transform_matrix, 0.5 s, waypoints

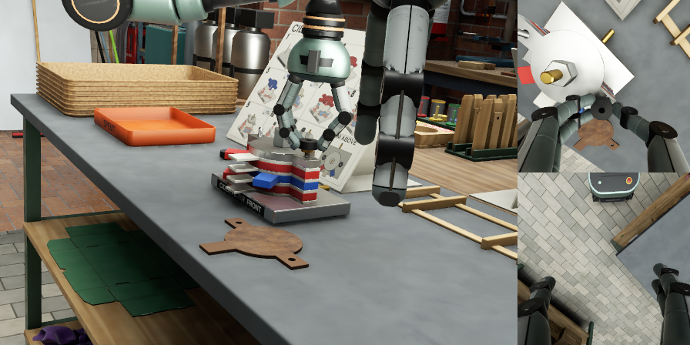R 599 -108 230, 0 0 -100, 0 100 0, 126, tips 0 -75 146, 12 74 147, -12 74 147. L 525 414 118, 0 0 -100, 99 -17 0, 21, tips 0 19 145, 12 -19 146, -12 -19 146. Base. Camera 572 -516 317, -12 96 -27, 99 15 9
right matrix: -1.000 0.000 -0.002 0.599 0.000 1.000 -0.002 -0.108 0.002 -0.002 -1.000 0.230; gripper: 0.126; thumb: 0.000 -0.075 0.146; index: 0.012 0.074 0.147; middle: -0.012 0.074 0.147
left matrix: 0.172 0.985 -0.004 0.525 0.985 -0.172 -0.001 0.414 -0.001 -0.004 -1.000 0.118; gripper: 0.021; thumb: 0.000 0.019 0.145; index: 0.012 -0.019 0.146; middle: -0.012 -0.019 0.146
base: 0.000 0.000 0.000

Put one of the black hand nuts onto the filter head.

right matrix: -1.000 0.000 -0.001 0.599 0.000 1.000 -0.001 -0.108 0.001 -0.001 -1.000 0.230
left matrix: 0.248 0.969 -0.005 0.525 0.969 -0.248 -0.002 0.414 -0.003 -0.005 -1.000 0.114; gripper: 0.005; thumb: 0.000 0.011 0.142; index: 0.012 -0.015 0.145; middle: -0.012 -0.013 0.144
